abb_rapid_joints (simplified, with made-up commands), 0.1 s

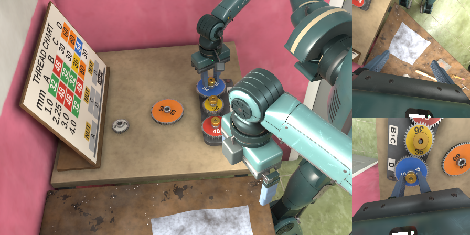R joints 62 117 -81 131 -91 69 -76, 217 -464 76, 0 -1 -100, 100 2 0, 32. L joints 124 14 -92 83 -58 99 -109, 416 12 349, 0 0 -100, 0 100 0, 110. Torso joints 434. Base. Camera 665 317 979, -24 -59 -77, -89 45 -7
T_ROB_R: MoveAbsJ [61.8,117.5,-81.2,130.6,-91.4,69.4,-76.4], v10, fine, tool0;
T_ROB_R: g_MoveTo 31.8;
T_ROB_L: MoveAbsJ [123.7,14.0,-92.4,83.1,-58.1,99.4,-108.9], v10, fine, tool0;
T_ROB_L: g_MoveTo 110.0;
Set_torso [434.1];
Set_base [0.0,0.0,0.0];

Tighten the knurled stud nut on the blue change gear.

T_ROB_R: MoveAbsJ [60.6,117.7,-80.5,130.7,-91.1,68.7,-97.5], v50, fine, tool0;
T_ROB_R: g_MoveTo 16.8;
